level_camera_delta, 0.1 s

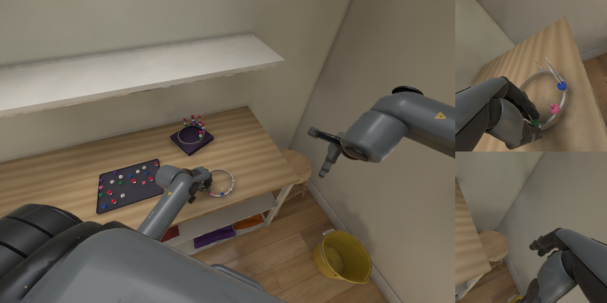R 306 427 309, 0 100 0, 61 0 79, 96, tips 17 -13 122, 29 106 123, 6 107 125, -18 107 121. L -100 682 353, 0 100 1, -67 1 -74, 9, tips 16 -32 124, 25 -59 125, 6 -57 125, -13 -41 60. Camera 1500, 0 78 63, 100 0 0

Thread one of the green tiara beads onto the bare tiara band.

L500499500500500500491t500495499i500503499m500502499r500500500
